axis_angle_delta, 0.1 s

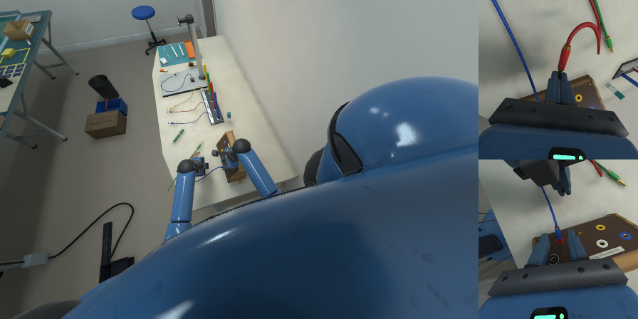R 426 -134 919, 26 30 -92, 94 -30 17, 36. L 496 -42 865, 32 -33 -89, 82 -37 43, 5. Camera 84 -30 1685, 39 -22 -90, -49 -87 0

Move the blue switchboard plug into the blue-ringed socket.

right position: 0.4 0.8 -2.0; rotation: 0.93 0.11 0.36 0.3
left position: -0.2 1.3 0.0; rotation: 0.19 -0.84 -0.51 7.8; gripper: 0.0
